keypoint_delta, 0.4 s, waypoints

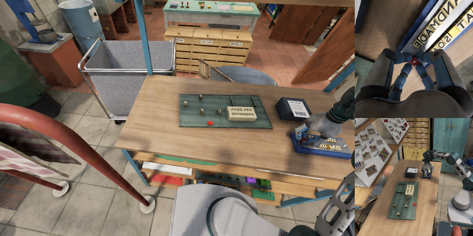R 595 595 338, 0 100 0, -28 0 -96, 20, tips 0 -19 157, 20 0 158, 0 20 157, -20 0 158. Base. Camera 651, 0 79 61, 100 0 0

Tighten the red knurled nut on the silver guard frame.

R500493500468501502532501496t500496500i504500499m500503500r495500499 B500500500
